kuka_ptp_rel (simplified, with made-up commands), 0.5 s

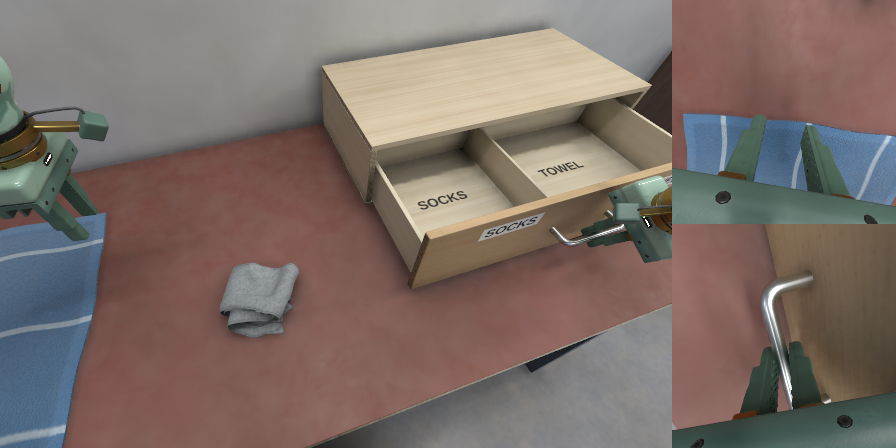R joints 46 79 -52 103 94 -66 -68, 489 -440 74, 37 12 -92, 87 30 39, 12. L joints 81 69 -69 112 126 -119 2, 443 355 173, 0 1 -100, -99 -17 0, 34. Torso joints 304. Base. Head 0 52. Camera 155 1 532, 62 0 -79, 0 -100 0

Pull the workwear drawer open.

R: PTP_REL {A1 -6.29, A2 12.09, A3 -2.47, A4 7.56, A5 0.61, A6 12.74, A7 -4.29}
R: GRIP(0.5)
L: PTP_REL {A1 0.02, A2 -0.09, A3 -0.02, A4 -0.10, A5 0.01, A6 -0.04, A7 0.00}
